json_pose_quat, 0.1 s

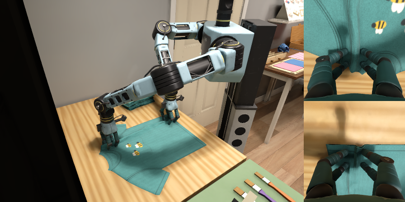R 276 77 16, 0 0 -100, -60 80 0, 28, tips 19 -21 131, 19 23 131, -19 23 131, -19 -22 131. L 555 285 16, 0 0 -100, -59 80 0, 27, tips 19 21 131, 19 -22 131, -19 -21 131, -19 22 131. Base. Camera 323 979 651, 5 -87 -50, -100 -5 0
{"right": {"position": [0.276, 0.077, 0.016], "rotation": [0.002, -0.316, 0.949, -0.001], "gripper": 0.028, "thumb": [0.019, -0.021, 0.131], "index": [0.019, 0.023, 0.131], "middle": [-0.019, 0.023, 0.131], "ring": [-0.019, -0.022, 0.131]}, "left": {"position": [0.555, 0.285, 0.016], "rotation": [0.001, -0.313, 0.950, 0.000], "gripper": 0.027, "thumb": [0.019, 0.021, 0.131], "index": [0.019, -0.022, 0.131], "middle": [-0.019, -0.021, 0.131], "ring": [-0.019, 0.022, 0.131]}, "base": [0.000, 0.000, 0.000]}

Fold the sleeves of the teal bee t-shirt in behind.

{"right": {"position": [0.276, 0.077, 0.014], "rotation": [0.001, -0.315, 0.949, 0.000], "gripper": 0.020, "thumb": [0.019, -0.016, 0.131], "index": [0.019, 0.020, 0.131], "middle": [-0.019, 0.019, 0.131], "ring": [-0.019, -0.017, 0.131]}, "left": {"position": [0.555, 0.285, 0.013], "rotation": [0.001, -0.313, 0.950, -0.001], "gripper": 0.017, "thumb": [0.019, 0.015, 0.131], "index": [0.019, -0.017, 0.131], "middle": [-0.019, -0.016, 0.131], "ring": [-0.019, 0.018, 0.131]}}
